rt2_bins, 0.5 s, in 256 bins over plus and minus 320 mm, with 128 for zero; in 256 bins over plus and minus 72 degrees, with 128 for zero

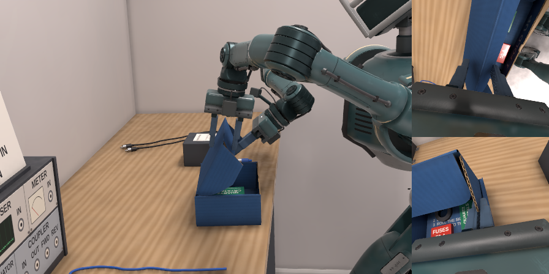R 419 -128 116, 79 -2 -61, -5 -100 -3, 2. L 448 15 177, 19 0 -98, -98 0 -19, 42. Base. Camera 419 1414 595, 5 -96 -28, -100 -4 -5

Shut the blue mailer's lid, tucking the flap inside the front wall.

0 121 128 125 129 143 128 209 127 128 127 128 136 128 172 128 128 128
